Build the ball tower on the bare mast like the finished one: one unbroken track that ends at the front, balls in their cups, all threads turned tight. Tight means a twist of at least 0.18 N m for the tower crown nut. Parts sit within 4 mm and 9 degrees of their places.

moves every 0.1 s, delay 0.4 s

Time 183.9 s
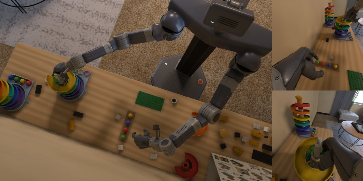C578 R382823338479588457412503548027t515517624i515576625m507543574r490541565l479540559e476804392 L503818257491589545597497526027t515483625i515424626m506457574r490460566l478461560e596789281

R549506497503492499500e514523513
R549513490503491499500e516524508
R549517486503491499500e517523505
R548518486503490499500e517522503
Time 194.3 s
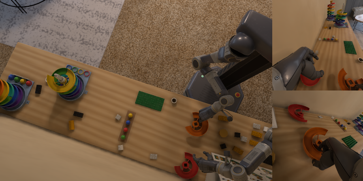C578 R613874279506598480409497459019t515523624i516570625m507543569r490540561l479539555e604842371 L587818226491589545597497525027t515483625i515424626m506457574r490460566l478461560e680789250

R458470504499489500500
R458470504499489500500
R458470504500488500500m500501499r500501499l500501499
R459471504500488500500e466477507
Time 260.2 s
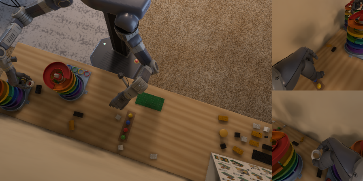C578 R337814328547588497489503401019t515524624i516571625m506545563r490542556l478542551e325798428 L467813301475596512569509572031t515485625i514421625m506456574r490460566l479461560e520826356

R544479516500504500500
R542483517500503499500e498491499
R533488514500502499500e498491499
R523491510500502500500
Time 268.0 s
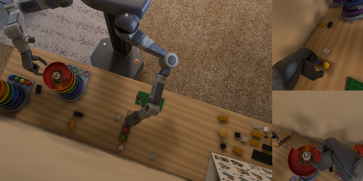C578 R369787341546588490477502403027t515518624i515576626m506543574r490540566l479539559e321785430 L490862284493599512586499551029t515483624i515423625m506456575r490460566l479461560e545801359

hold
hold
L495512505e498505500
L490524509e496511501
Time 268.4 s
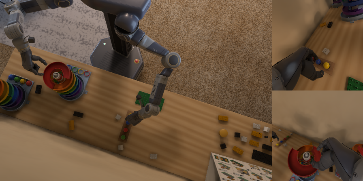C578 R369787341546588490477502403027t515518624i515576626m506543574r490540566l479539559e321785430 L490862283493599512586500551029t515483624i515423625m506456575r490460566l479461560e547795357

L491526508e494514501
L495522505e494512501
L498518503e495510500
L499513502e496507499
L500506501
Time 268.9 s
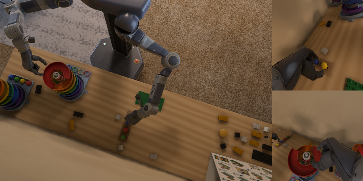C578 R369787341546588490477502403027t515518624i515576626m506543574r490540566l479539559e321785430 L488867285493599512586500551029t515483624i515423625m506456575r490460566l479461560e546797358

L500501501
hold
hold
hold
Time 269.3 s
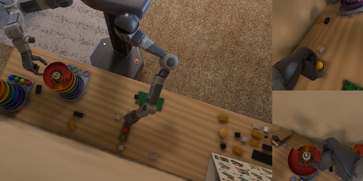C578 R369787341546588491477502403027t515518624i515576626m506543574r490540566l479539559e321785430 L487876286493599512586500551029t515483624i515423625m506456575r490460566l479461560e544802358

hold
L501499500
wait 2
L500499501
hold
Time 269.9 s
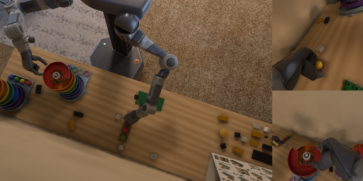C578 R369787341546588490477502403027t515518624i515576626m506543574r490540566l479539559e321785430 L487876286493599512586500551029t515483624i515423625m506456575r490460566l479461560e544802358

Lt500495500i500504500
Lt500494500
Lt500494500i500505500
Lt500495500i500504500
Lt500496500i500504500
Lt500496500i500504500
Lt500496500i500504500
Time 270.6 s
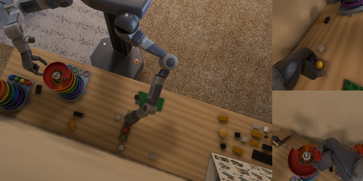C578 R369787341546588490477502403027t515518624i515576626m506543574r490540566l479539559e321785430 L487876286493599512586500551023t515479624i515426625m506456575r490460566l479461560e544802358

Lt500496500i500504500
Lt500499500i500501500
L500499501t500495499i500505499m500500499r500500499l500500499
Lt501491497i501509497m500500497r500500497l501500497
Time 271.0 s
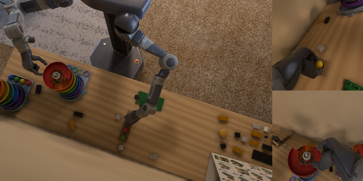C578 R369787341546588490477502403027t515518624i515576626m506543574r490540566l479539559e321785430 L487876286493599512586500551016t515475625i515430625m506456575r490460566l479461560e544802358

Lt500489497i501511497
L500498501m500500497r500500497
L500491501t500488497i501511498m500500497r500500497l501500497
L499482503t501488497m500500497
L495475512499503500500m500500497r500500497
L491471523498506499500m500500497r500500497l500500498e513483510
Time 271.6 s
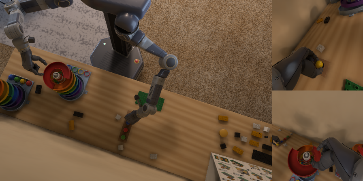C578 R369787341546588490477502403027t515518624i515576626m506543574r490540566l479539559e321785430 L487876286493599512586500551013t515473624i515432625m506456572r490460564l479461558e544802358

L486474535498509499500e514482514
L482479544497511499500m500500497r500499497l500500498e513486518
L479482548497512499500e511489518
L477484548497512499500m500500497l500499498e509490515
